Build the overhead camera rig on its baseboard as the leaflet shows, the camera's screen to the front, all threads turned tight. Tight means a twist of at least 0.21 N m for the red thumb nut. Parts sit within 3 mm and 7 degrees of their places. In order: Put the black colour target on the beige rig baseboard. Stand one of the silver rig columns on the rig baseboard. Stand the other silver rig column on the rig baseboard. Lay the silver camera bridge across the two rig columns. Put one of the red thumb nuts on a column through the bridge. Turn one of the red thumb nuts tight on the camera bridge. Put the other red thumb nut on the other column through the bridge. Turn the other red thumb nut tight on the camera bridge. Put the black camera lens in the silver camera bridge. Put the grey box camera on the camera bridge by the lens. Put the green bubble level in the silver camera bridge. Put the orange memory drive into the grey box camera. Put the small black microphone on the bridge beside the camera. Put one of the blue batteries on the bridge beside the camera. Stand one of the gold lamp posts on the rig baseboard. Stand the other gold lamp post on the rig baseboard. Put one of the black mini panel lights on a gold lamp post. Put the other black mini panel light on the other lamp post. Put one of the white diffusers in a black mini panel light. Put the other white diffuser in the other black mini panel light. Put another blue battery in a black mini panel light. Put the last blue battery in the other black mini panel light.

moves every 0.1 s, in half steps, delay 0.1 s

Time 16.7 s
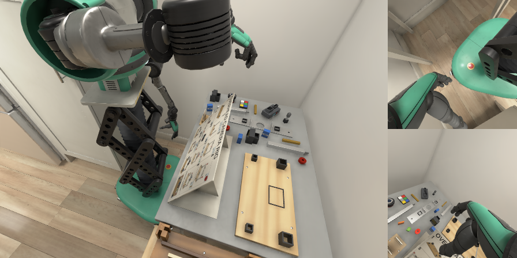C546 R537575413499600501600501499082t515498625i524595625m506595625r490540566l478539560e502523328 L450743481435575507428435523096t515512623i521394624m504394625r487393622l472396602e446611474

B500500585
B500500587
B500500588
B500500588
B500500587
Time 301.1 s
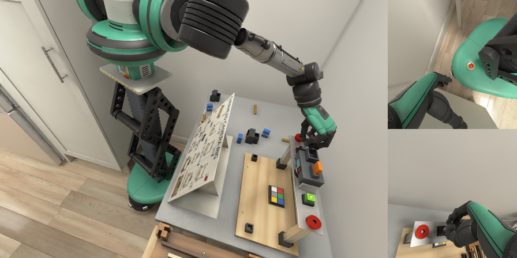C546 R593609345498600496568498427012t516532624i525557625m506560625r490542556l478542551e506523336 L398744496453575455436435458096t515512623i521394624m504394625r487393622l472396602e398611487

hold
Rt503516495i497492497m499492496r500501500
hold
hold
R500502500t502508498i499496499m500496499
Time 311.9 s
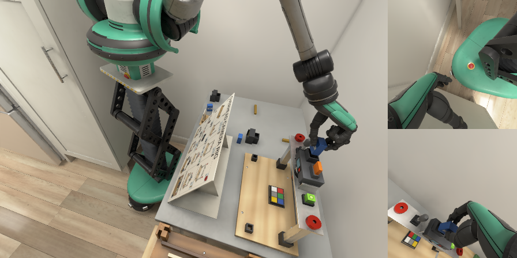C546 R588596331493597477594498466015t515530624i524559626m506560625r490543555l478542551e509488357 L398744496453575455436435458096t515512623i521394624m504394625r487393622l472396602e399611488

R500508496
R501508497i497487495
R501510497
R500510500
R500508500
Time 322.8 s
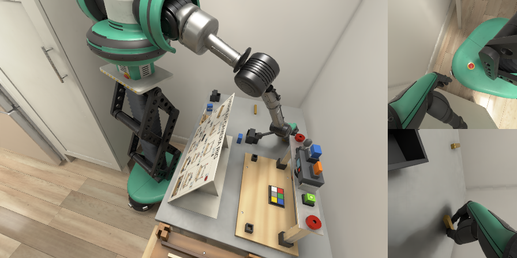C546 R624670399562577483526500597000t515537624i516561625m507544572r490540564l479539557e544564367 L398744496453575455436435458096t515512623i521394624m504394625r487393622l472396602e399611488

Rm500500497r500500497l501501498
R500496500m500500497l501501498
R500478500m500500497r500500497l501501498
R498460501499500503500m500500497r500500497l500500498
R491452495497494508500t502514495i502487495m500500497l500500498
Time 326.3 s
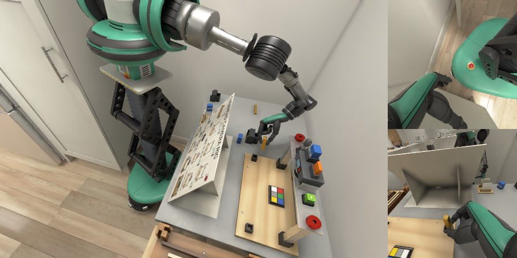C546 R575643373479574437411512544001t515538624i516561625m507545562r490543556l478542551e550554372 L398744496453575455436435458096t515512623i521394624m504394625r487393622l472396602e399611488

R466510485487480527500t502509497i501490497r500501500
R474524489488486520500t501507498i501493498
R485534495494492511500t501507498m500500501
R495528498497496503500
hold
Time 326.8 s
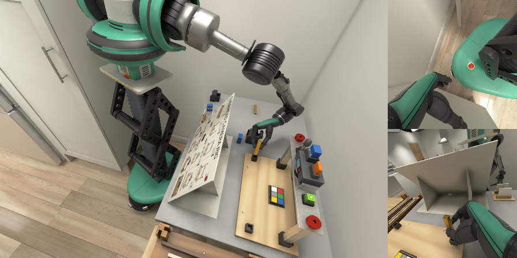C546 R569647370476565427405500531002t516537624i516561625m507545563r490543556l478542551e551561378 L398744496453575455436435458096t515512623i521394624m504394625r487393622l472396602e399611488

hold
R500498500500500500500
hold
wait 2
R506506498502498506500
R509512494506496509500
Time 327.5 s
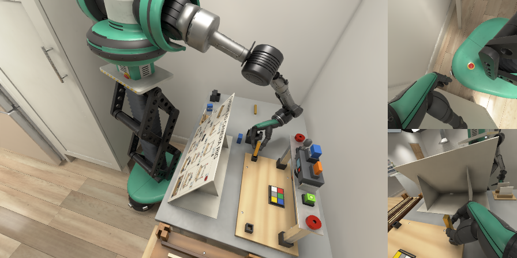C546 R569648370476564427405500530002t516537624i516561625m507545563r490543556l478542551e551563380 L398744496453575455436435458096t515512623i521394624m504394625r487393622l472396602e399611488

R505514496505496507500
R499512498
R497512499
R497512499
R500508500
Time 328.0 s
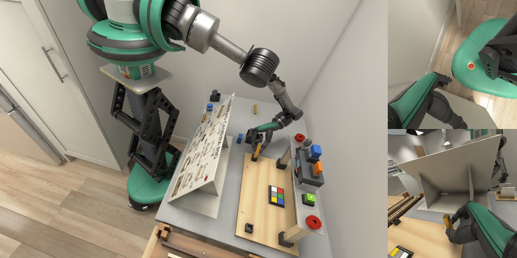C546 R570651369475565428404495528002t516537624i516561625m507545563r490543556l478542551e550566383 L398744496453575455436435458096t515512623i521394624m504394625r487393622l472396602e399611488

hold
Rt499507498r500499501
hold
hold
R498512501
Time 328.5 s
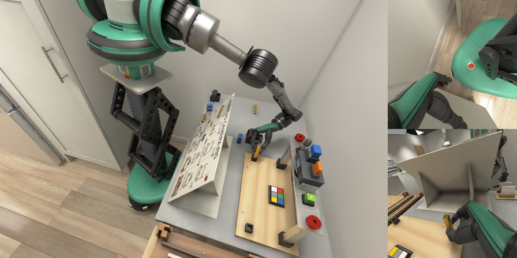C546 R570653369476565428404495528002t516536624i516561625m507545563r490542557l478542551e550568384 L398744496453575455436435458096t515512623i521394624m504394625r487393622l472396602e399611488

R498524501
R498520501
R500508500t500509497i501491497r500501499
Rt500512496i501490497
Rt500513495i502488496
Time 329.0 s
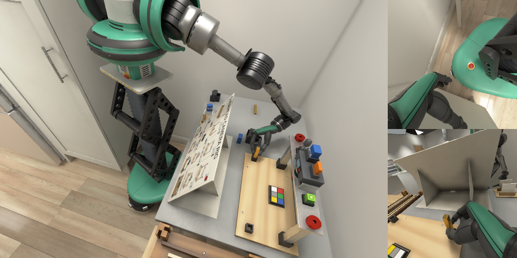C546 R570656369475565428404495528002t516536624i516561625m507545563r490543556l478542551e549571387 L398744496453575455436435458096t515512623i521394624m504394625r487393622l472396602e399611488

Rt500515495i502487496
Rt501517494i503485495m500500499
R498500501
R498504501
R498510501
hold
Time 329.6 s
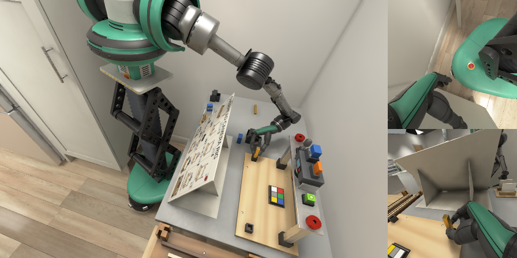C546 R570656369476565428404495528001t516536624i517560625m507545562r490543556l478542551e549571387 L398744496453575455436435458096t515512623i521394624m504394625r487393622l472396602e399611488

Rt500513496i501489496
R499502498t499505499i500496499
R499500498t499500500i500501500
Rt499499500i500502500
Rt500498500i500502500
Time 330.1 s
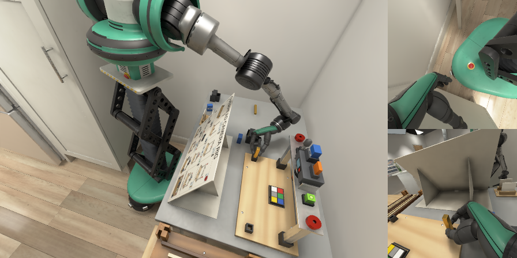C546 R570657369475565428404495528003t516535625i516561625m507545562r490543556l478542551e549572388 L398744496453575455436435458096t515512623i521394624m504394625r487393622l472396602e399611488

Rt500498500i500502500
Rt500494499i500505500m500499502r500499501l500499501
Rt499494499i499504500m500499506r500500503l500498504
R501496502i499502500r500499504l500499503
R504484511m499500506r500497505l501499506
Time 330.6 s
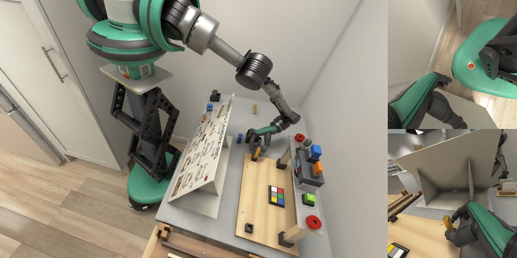C546 R570657369475565428404495528010t516530624i516566625m507544564r490542557l478541552e549572388 L398744496453575455436435458096t515512623i521394624m504394625r487393622l472396602e399611488

R507466523i499500500r500498506
R507450528l501499504
R501438523t500496500i500504500m500500502r500501503l500500502
R484420508t500494500i500506500m500500502r500500502
R469406493m500500502l500500501
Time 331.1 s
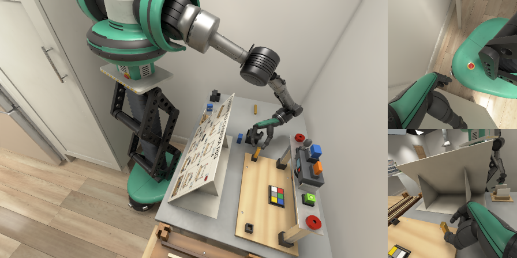C546 R571648374476565428404495528014t515527624i515567625m506544570r490540565l479539559e551564383 L398744496453575455436435458096t515512623i521394624m504394625r487393622l472396602e399611488

R460398479m500500502
R457396478m500500502
R455394479m500500502
R458396480
R460400479499502503500
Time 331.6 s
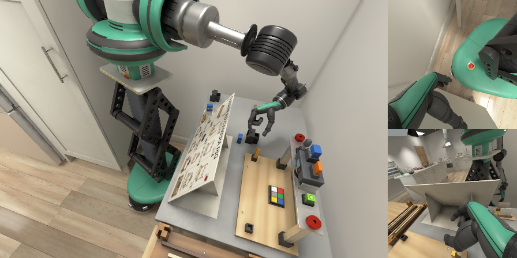C546 R561619370477566428404496527022t515522624i515573625m506544574r490540566l479539560e543540359 L398744496453575455436435458096t515512623i521394624m504394625r487393622l472396602e399611488

R460406479
R460404479e459424467
R460400479e460406479
R460398481e457398489
R461402483e454400499
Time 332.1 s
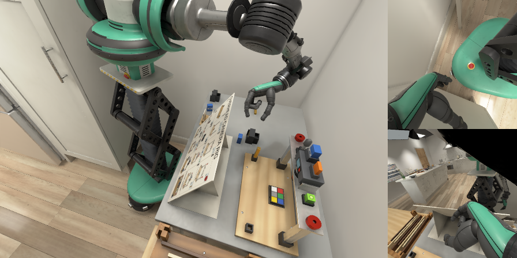C546 R550594365476566428404496528022t515522624i515573625m506544574r490540566l479539560e532520351 L398744496453576455436435458096t515512623i521394624m504394625r487393622l472396602e399611488

R468418485e460410507
R476438488e469428514 Le500500500
R486464493e481456512
hold
R499496498
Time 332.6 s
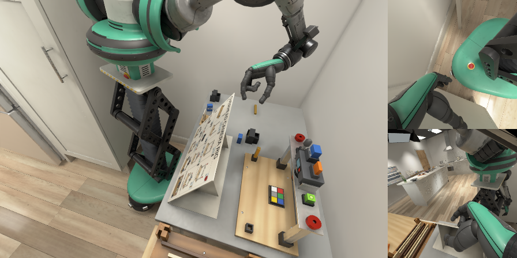C546 R543578362476565428404495528022t515522624i515573625m506544574r490540566l479539560e525504353 L398744496453575454436435459096t515512623i521394624m504394625r487393622l472396602e399611488

hold
hold
R500500500 B500500495
B500500483
B500500467
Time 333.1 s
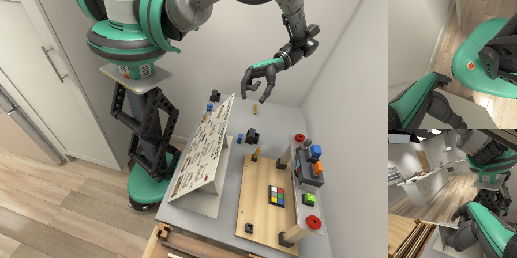C546 R543578361475565428405495529022t515522624i515573625m506544574r490540566l479539560e523504351 L398744497452575455436435459096t515512623i521394624m504394625r487393622l472396602e400611488

B500500452
B500500440
B500500431
B500500425
B500500424
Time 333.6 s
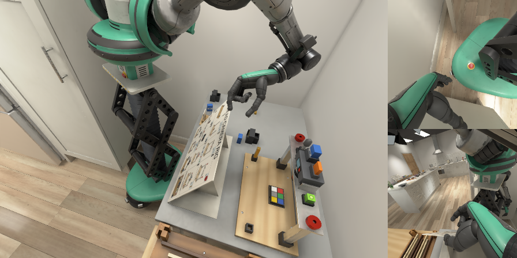C546 R526578342461565435412495547022t515522624i515573625m506544574r490540566l479539560e503504336 L411744504444575465429435472096t515512623i521394624m504394625r487393622l472396602e411611496

B500500427
B500500434
B500500443
B500500456
B500500472
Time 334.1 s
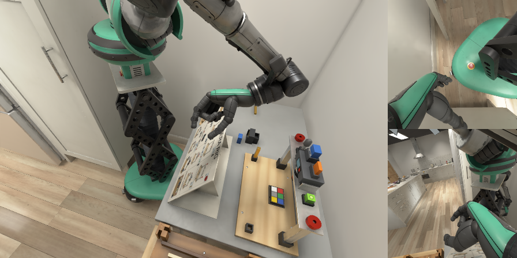C546 R503578326448565445424495565022t515522624i515573625m506544574r490540566l479539560e482504326 L425744509438575478425435488096t515512623i521394624m504394625r487393622l472396602e423611501

hold
hold
hold
hold
hold
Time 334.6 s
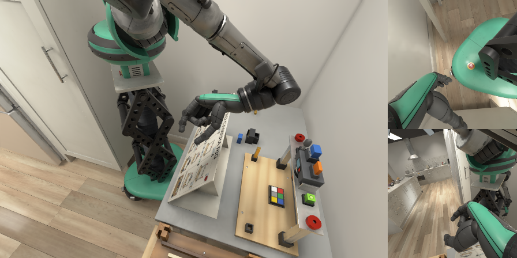C546 R497578324445565447428495569022t515522624i515573625m506544574r490540566l479539560e477504324 L429744510437575481424435492096t515512623i521394624m504394625r487393622l472396602e426611502

E503501
E521503
E550508
E581512
E596514
E590513
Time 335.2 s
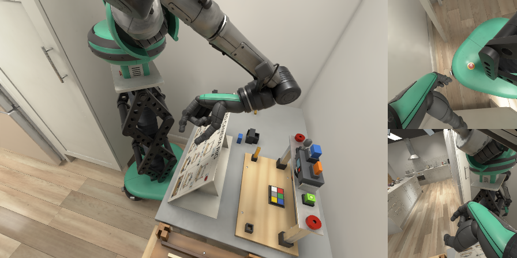C546 R497578324445565447428495569022t515522624i515573625m506544574r490540566l479539560e477504324 L429744510437575481424435492096t515512623i521394624m504394625r487393622l472396602e426611502

E562509
hold
hold
hold
hold
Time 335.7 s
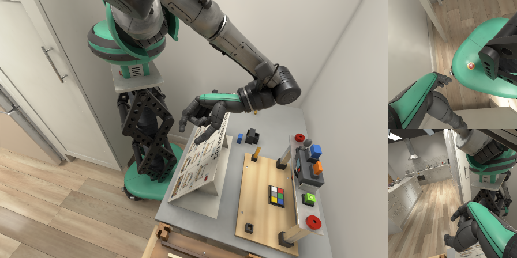C546 R497578324445565447428495569022t515522624i515573625m506544574r490540566l479539560e477504324 L429744510437575481424435492096t515512623i521394624m504394625r487393622l472396602e426611502

hold
hold
R506502515502506495500e503494503
R512508532506512489500e501494504 Le500500500
R522512550511518483500
R526516561513522478500
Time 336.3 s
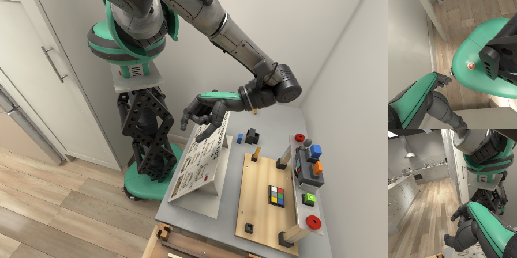C546 R499579327446568451430496572022t515522624i515573625m506544574r490540566l479539560e477504325 L429744510437576481424435492096t515512623i521394624m504394625r487393622l472396602e427611502

R527518569516524474500
R528520573515526473500
R529520574515528473500
R529520574515528473500
R529520574517528472500
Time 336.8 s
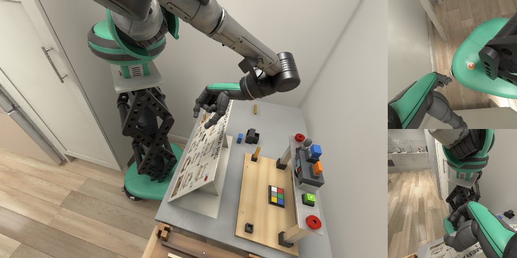C546 R506584345453583470446500584022t515522624i515573625m506544574r490540566l479539560e475505324 L429744510437575481424435492096t515512623i521394624m504394625r487393622l472396602e426611502

R530520576518528474500
R537520578516532476500
R547520581516534481500
R558516582515536488500
R568514585513538495500e534542487
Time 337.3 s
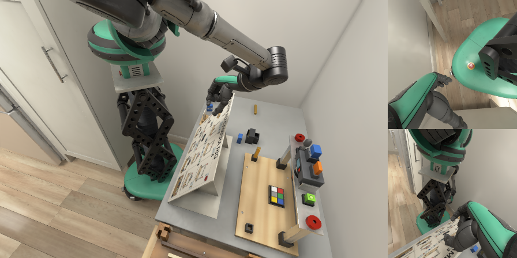C546 R515590365467594492470497595022t515522624i515573625m506544574r490540566l479539560e473508322 L429744510437575481424435492096t515512623i521394624m504394625r487393622l472396602e426611502

R577512581512538502500
R581508576511538506500
R583504570511538513500
R582502567511536517500
R584504566509536518500
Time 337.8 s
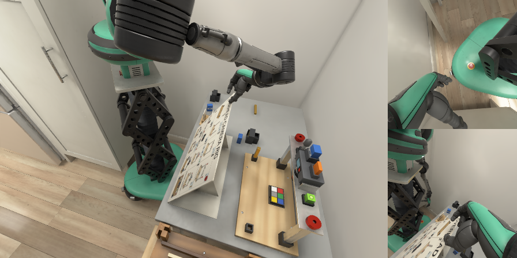C546 R534592386464592512503488599022t515522624i515573625m506544574r490540566l479539560e486521320 L429744510437575481424435492096t515512623i521394624m504394625r487393622l472396602e426611502

R583504564507536519500
R583502564508536520500
R583502564510536520500
R581504565509536518500
R581504565509536518500
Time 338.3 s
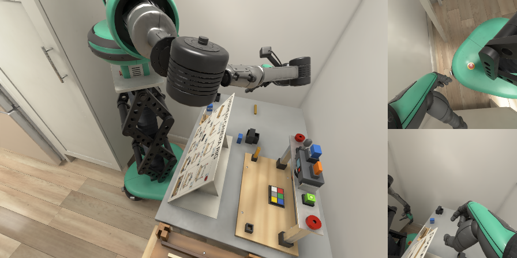C546 R557593405454582534538484591022t515522624i515573625m506544574r490540566l479539560e503545325 L429744510437575481424435492096t515512623i521394624m504394625r487393622l472396602e426611502

R581504565507534519500
R581502565507534519500
R579504566507536519500
R577510564507538517500e538532543
R572520562504538516500e533524541
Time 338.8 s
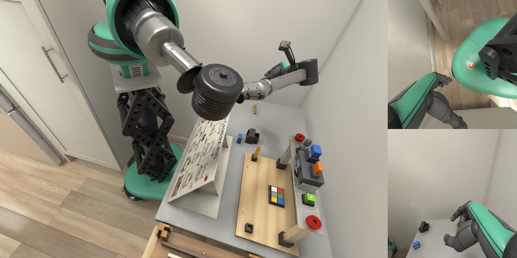C546 R575593420453572551563487577022t515522624i515573625m506544574r490540566l479539560e512557334 L429744510437575481424435492096t515512623i521394624m504394625r487393622l472396602e426611502

R562526559501538513500e529516536
R544530552499532509500e524492523
R529530542498526505500e524462512
R523530532496524501500e524446508
R519532527494524502500e526440511
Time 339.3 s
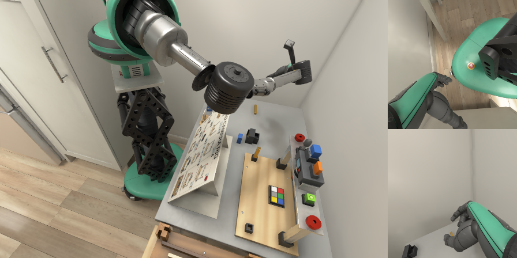C546 R589599435461567564583494556022t515522624i515573625m506544574r490540566l479539560e520558342 L429744510437575481424435492096t515512623i521394624m504394625r487393622l472396602e426611502

R515540526492524501500e529438519
R513544527489524500500e530438527
R511552528487526501500e532442537
R504566533485528500500e538442554
R501578536482532498500
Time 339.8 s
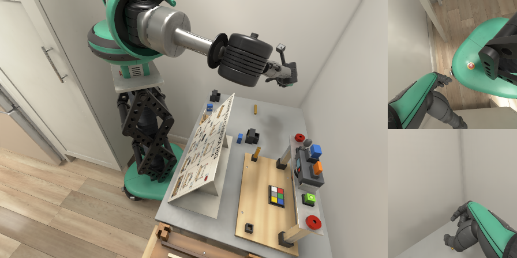C546 R594612443476571566594500535022t515522624i515573625m506544574r490540566l479539560e529540351 L429744510437575481424435492096t515512623i521394624m504394625r487393622l472396602e426611502

R504586537478536498500
R503586540478536498500e540474607
R503586540478536498500e533500607
R501590540478536500500e525524602
R500590543480536499500e515544599 Le497500499
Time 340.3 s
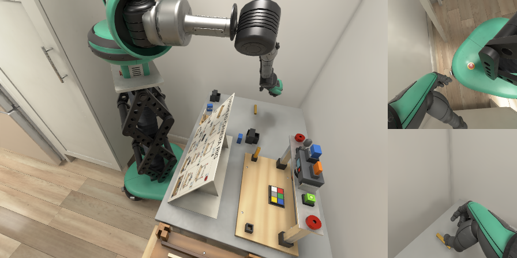C546 R595633452496582557600502505022t515522624i515573625m506544574r490540566l479539560e538537376 L429744510437575481424435492096t515512623i521394624m504394625r487393622l472396602e426611502

R498590544480534499500e507564590
R499588541482530498500e497582574
R498588533485526500500e488586563
R495572521489518500500e484576543 Le505498502
R494554513e485560521
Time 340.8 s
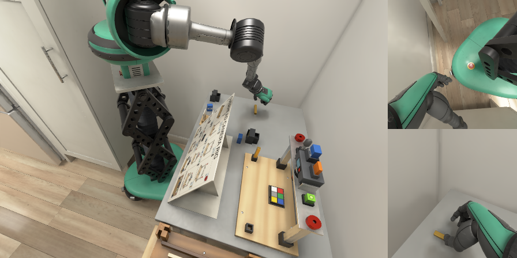C546 R597656460509590542598500478022t515522624i515573625m506544574r490540566l479539560e537555393 L429744510437575481424435492096t515512623i521394624m504394625r487393622l472396602e425611502

R497530503498504501500
R496512501
hold
hold
hold
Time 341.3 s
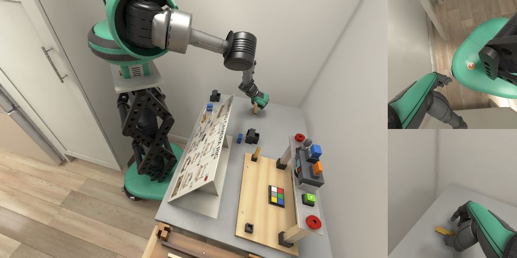C546 R596661461510591541597500475022t515522624i515573625m506544574r490540566l479539560e536559395 L429744510437575481424435492096t515512623i521394624m504394625r487393622l472396602e425611502

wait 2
R500500500
hold
R497506497
R493516492t500499500i500501500
R492526490t500504500i500496500e491530488
R493530492e489540487
R496532495e486538492
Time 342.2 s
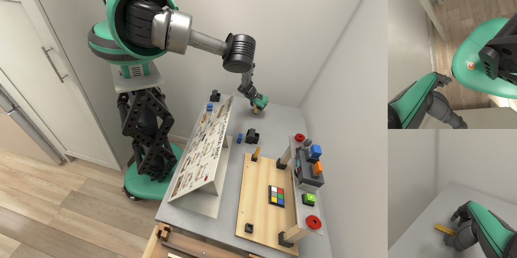C546 R595664460510591541597500476022t515522624i515573625m506544574r490540566l479539560e535562394 L429744510437575481424435492096t515512623i521394624m504394625r487393622l472396602e426611502

R499530498t500503500i500496500e487534501 Le500500500
R500520500i500496500
Rt500502500i500496500
Rt500503500i500496500
Ri500496500
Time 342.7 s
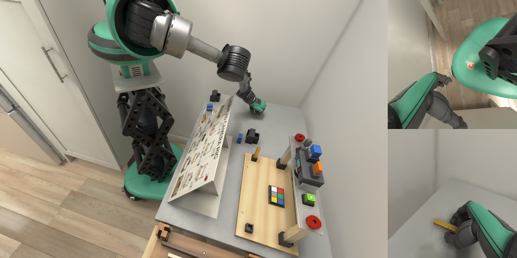C546 R594670459510591541597500476013t515527624i516566625m506544574r490540566l479539560e533569393 L429744510437575481424435492096t515512623i521394624m504394625r487393622l472396602e426611502

Rt500503500i500496500
Rt500503500i500496500
Ri500495500
Rt499503500i500495500
Rt499503500i500495500
